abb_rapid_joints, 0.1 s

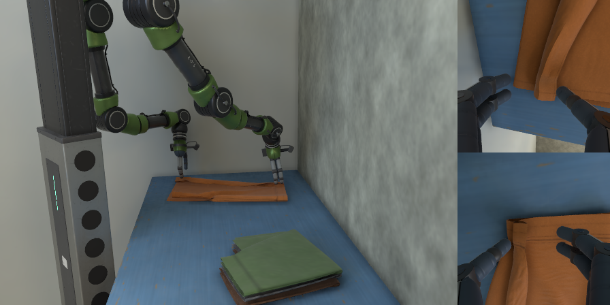R joints -9 32 40 27 -43 120, 684 -107 854, 7 -14 -99, -63 -77 7, 60, tips 0 -39 145, 12 38 146, -12 37 146. L joints 8 0 88 20 -108 46, 445 255 859, 14 16 -98, -62 -75 -21, 59, tips 0 39 145, 12 -38 147, -12 -37 147. Torso joints 773. Base. Camera -546 -1357 1408, 60 76 -24, 78 -62 -3
T_ROB_R: MoveAbsJ [-9.5,32.5,40.0,27.0,-42.7,120.1], vmax, fine, tool0;
T_ROB_R: g_MoveTo 59.5;
T_ROB_R: Set_thumb [0.0,-39.0,145.5];
T_ROB_R: Set_index [11.5,37.9,146.3];
T_ROB_R: Set_middle [-11.5,37.3,146.4];
T_ROB_L: MoveAbsJ [7.8,0.0,88.5,19.7,-108.3,45.6], vmax, fine, tool0;
T_ROB_L: g_MoveTo 59.0;
T_ROB_L: Set_thumb [0.0,38.8,145.4];
T_ROB_L: Set_index [11.5,-37.5,146.5];
T_ROB_L: Set_middle [-11.5,-37.2,146.9];
Set_torso [772.7];
Set_base [0.0,0.0,0.0];

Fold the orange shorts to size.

T_ROB_R: MoveAbsJ [-9.7,30.5,46.7,24.8,-46.8,123.3], vmax, fine, tool0;
T_ROB_R: g_MoveTo 59.7;
T_ROB_R: Set_thumb [0.0,-39.5,145.5];
T_ROB_R: Set_index [11.5,38.3,146.4];
T_ROB_R: Set_middle [-11.5,37.7,146.4];
T_ROB_L: MoveAbsJ [7.4,-0.4,92.1,20.2,-111.3,47.1], vmax, fine, tool0;
T_ROB_L: g_MoveTo 59.1;
T_ROB_L: Set_thumb [0.0,39.0,145.4];
T_ROB_L: Set_index [11.5,-37.8,146.6];
T_ROB_L: Set_middle [-11.5,-37.6,147.0];
Set_base [0.1,-0.1,0.0];
